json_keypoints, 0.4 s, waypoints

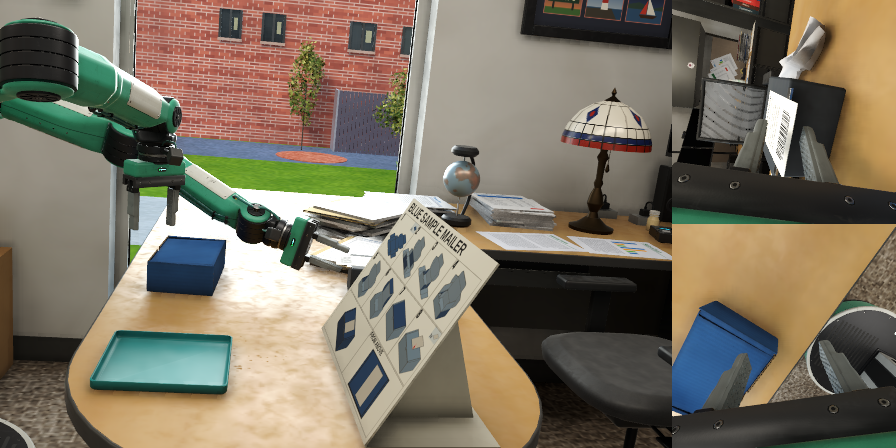R 539 -141 161, -1 0 -100, -80 -60 1, 73. L 935 -62 79, 91 -34 -25, -25 4 -97, 35. Base. Camera 629 -1559 502, 19 96 -22, 98 -17 9
{"right": {"points": [540.0, -141.2, 280.6, 576.3, -113.6, 160.3, 502.3, -169.1, 160.8]}, "left": {"points": [826.3, -21.4, 109.1, 927.9, -61.2, 52.0, 942.0, -63.5, 105.3]}, "base": [0.0, 0.0, 0.000]}

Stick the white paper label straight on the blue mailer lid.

{"right": {"points": [540.0, -141.1, 282.6, 560.9, -125.2, 162.4, 517.8, -157.5, 162.7]}, "left": {"points": [826.8, -21.4, 112.6, 932.2, -62.0, 71.0, 937.7, -62.8, 90.4]}}
